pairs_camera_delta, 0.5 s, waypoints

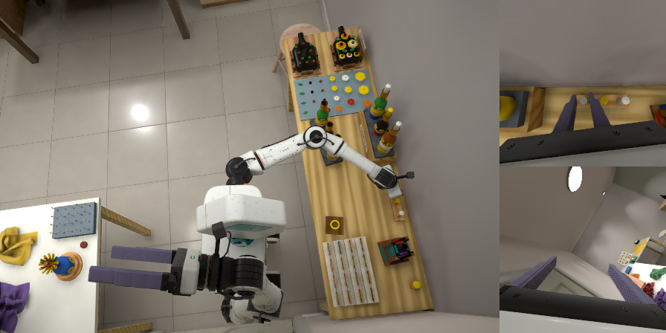R -260 176 682, -99 -12 -11, -10 -3 99, 128. L 641 88 1608, 52 18 83, 23 91 -35, 29. Base. Camera 1694, -10 -33 -94

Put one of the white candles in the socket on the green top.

R: position x=+0 y=+0 z=+0 | L: position x=+3 y=+14 z=+38 rotation rx=-0.1 ry=+0.5 rz=-0.4 | base forward=+0 left=+0 turn_left=+0.0
